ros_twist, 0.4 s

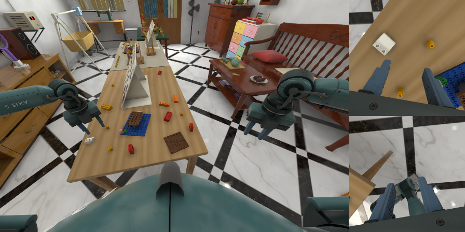R 358 -307 145, -1 0 -100, -45 -89 0, 39. L 455 358 79, 1 0 -100, 64 -77 1, 54. Base. Head -1 46. Camera 110 -2 507, 69 -2 -72, -3 -100 0

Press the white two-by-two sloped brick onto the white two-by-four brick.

right_twist: {linear: {x: 0.000, y: 0.000, z: 0.000}, angular: {x: 0.00, y: 0.00, z: 0.00}}
right_gripper: {position: 0.039}
left_twist: {linear: {x: -0.030, y: 0.049, z: -0.016}, angular: {x: 0.01, y: 0.02, z: -0.72}}
left_gripper: {position: 0.054}
cmd_vel: {linear: {x: 0.000, y: 0.000}, angular: {z: 0.000}}
head: {pan: 0.00, tilt: 0.00}
